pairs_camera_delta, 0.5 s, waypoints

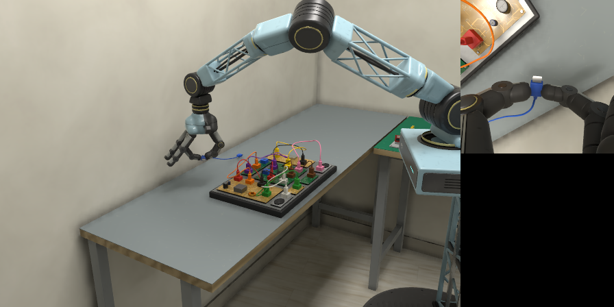R -101 18 1711, 1 93 36, -96 11 -24, 12, tips 0 -20 158, 30 121 161, 0 15 160, -30 122 160. Base. Camera 739, -3 -93 -36

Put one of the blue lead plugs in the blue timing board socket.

position x=+6 y=+6 z=-43 rotation rx=+0.9 ry=+39.9 rz=+15.1 grip=-12 thumb thumb_x=+0 thumb_y=+3 thumb_z=-1 index index_x=+0 index_y=+4 index_z=-4 middle middle_x=+0 middle_y=-6 middle_z=-2 ring ring_x=+0 ring_y=+4 ring_z=-4 | base forward=+0 left=+0 turn_left=+0.0
